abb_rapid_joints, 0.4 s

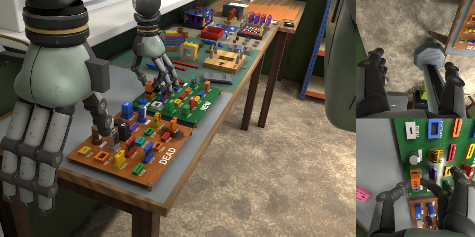R joints 103 39 -126 86 -66 14 -43, 557 -308 50, -8 0 -100, -100 2 8, 13, tips 0 -16 144, 23 78 144, 0 14 146, -23 77 145. L joints 135 55 -125 133 -76 20 -107, 399 269 216, 0 0 -100, 0 -100 0, 126, tips 0 76 145, 23 -74 147, 0 -74 147, -23 -74 147. Torso joints 658. Base. Camera 179 535 471, 27 -82 -51, -93 -36 8
T_ROB_R: MoveAbsJ [102.9,39.3,-126.2,86.5,-65.7,14.5,-42.6], vmax, fine, tool0;
T_ROB_R: g_MoveTo 12.7;
T_ROB_R: Set_thumb [0.0,-16.1,143.5];
T_ROB_R: Set_index [23.0,78.1,144.5];
T_ROB_R: Set_middle [0.0,14.3,145.7];
T_ROB_R: Set_ring [-23.0,77.4,145.1];
T_ROB_L: MoveAbsJ [135.0,54.9,-125.4,133.0,-75.7,19.8,-107.2], vmax, fine, tool0;
T_ROB_L: g_MoveTo 126.1;
T_ROB_L: Set_thumb [0.0,75.7,144.9];
T_ROB_L: Set_index [23.0,-74.0,146.6];
T_ROB_L: Set_middle [0.0,-74.0,146.6];
T_ROB_L: Set_ring [-23.0,-74.0,146.6];
Set_torso [657.8];
Set_base [0.0,0.0,0.0];

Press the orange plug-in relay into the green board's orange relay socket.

T_ROB_R: MoveAbsJ [101.9,39.3,-126.2,86.3,-65.0,13.5,-42.0], vmax, fine, tool0;
T_ROB_R: g_MoveTo 0.0;
T_ROB_R: Set_thumb [0.0,14.9,125.4];
T_ROB_R: Set_index [23.0,78.2,144.4];
T_ROB_R: Set_middle [0.0,-29.7,114.1];
T_ROB_R: Set_ring [-23.0,77.1,145.2];
T_ROB_L: MoveAbsJ [134.9,54.8,-125.4,132.9,-75.7,19.8,-107.2], vmax, fine, tool0;
Set_base [0.0,0.1,0.0];
